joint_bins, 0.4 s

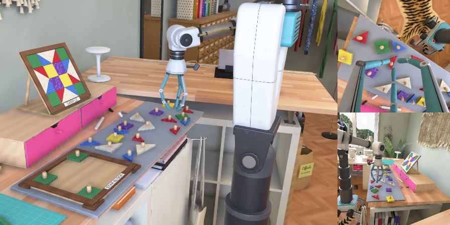R joints 61 87 -76 125 79 -78 -53, 418 -463 75, 0 0 -100, -4 100 0, 27, tips 0 -19 199, 17 10 199, -17 10 199. Torso joints 501. Base. Camera -98 801 572, 37 -86 -36, -91 -41 4

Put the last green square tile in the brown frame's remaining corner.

122 138 128 118 132 138 104 39 128 128 128 128 128 128 128 128 128 128 128 128 128
